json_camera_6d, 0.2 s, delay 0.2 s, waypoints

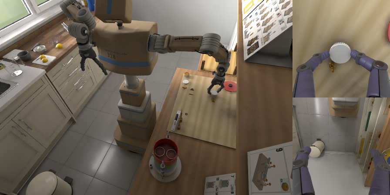R -294 -150 928, 7 67 74, 94 20 -26, 126, tips 0 -74 146, 0 74 147. L 505 -39 1219, 7 67 74, 98 -20 9, 41, tips 0 27 145, 0 -30 146. Base. Camera 957, -7 -67 -74
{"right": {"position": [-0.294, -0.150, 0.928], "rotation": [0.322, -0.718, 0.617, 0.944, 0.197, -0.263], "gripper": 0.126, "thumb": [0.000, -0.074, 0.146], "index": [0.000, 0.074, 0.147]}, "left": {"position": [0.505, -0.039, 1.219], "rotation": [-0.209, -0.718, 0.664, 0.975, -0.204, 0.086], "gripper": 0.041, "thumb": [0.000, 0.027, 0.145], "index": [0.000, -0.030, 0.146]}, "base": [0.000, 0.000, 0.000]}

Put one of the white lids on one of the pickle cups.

{"right": {"position": [-0.294, -0.151, 0.927], "rotation": [0.322, -0.718, 0.617, 0.944, 0.197, -0.264], "gripper": 0.126, "thumb": [0.000, -0.074, 0.146], "index": [0.000, 0.074, 0.147]}, "left": {"position": [0.505, -0.035, 1.222], "rotation": [0.640, -0.602, 0.478, 0.766, 0.445, -0.465], "gripper": 0.026, "thumb": [0.000, 0.001, 0.135], "index": [0.000, 0.009, 0.129]}, "base": [-0.001, 0.000, 0.000]}
